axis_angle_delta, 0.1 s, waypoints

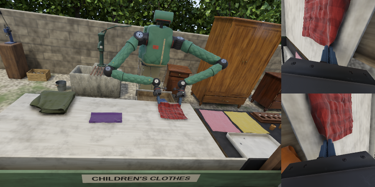R 686 -31 830, 66 14 -74, 74 0 67, 3. L 684 186 828, 66 -14 -74, -74 0 -67, 2. Base. Camera 1838 -406 1565, -86 14 -48, 9 99 12

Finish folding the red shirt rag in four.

right position: 0.0 0.0 0.0; rotation: -0.06 -0.99 0.13 0.1; gripper: 1.3
left position: 0.0 0.0 0.0; rotation: 0.18 -0.98 -0.02 0.1; gripper: 1.2
base: 0.0 0.0 0.0
